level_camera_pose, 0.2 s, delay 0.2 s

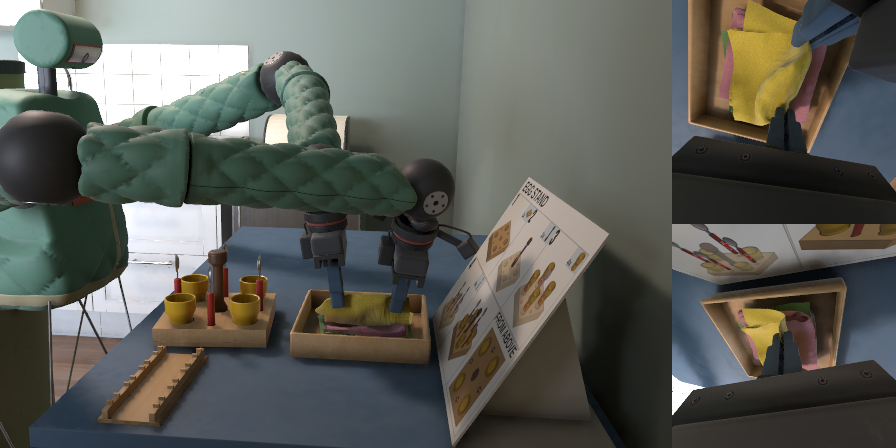R 103 346 976, -13 94 31, -4 31 -95, 3. L 9 343 983, 15 99 4, -4 5 -100, 3. Base. Camera 419, 0 22 98, 100 -2 0
R526586494487594531496531405003 L502586496515599504496505400003 B500500500

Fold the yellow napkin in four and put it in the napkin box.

R526578501487596525495524403005 L503577503514599500495501400000
